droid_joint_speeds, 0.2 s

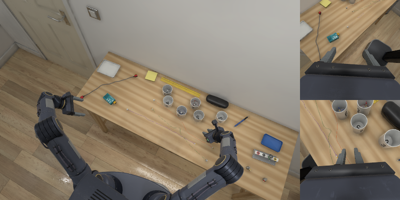R joints 25 45 -2 88 26 35 83, 555 -318 103, 33 41 -85, 73 -68 -4, 26. L joints 24 29 -29 83 37 74 55, 451 439 242, 30 -53 -79, -87 -50 0, 88. Torso joints 587. Camera 60 -153 1502, 39 15 -91, 29 -96 -4

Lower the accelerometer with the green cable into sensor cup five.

[0.72, -0.17, 0.30, 0.26, 0.01, 0.34, -1.00, 0.76, 0.00, 0.00, 0.00, 0.00, 0.00, 0.00, 0.00, 0.20, 0.000]
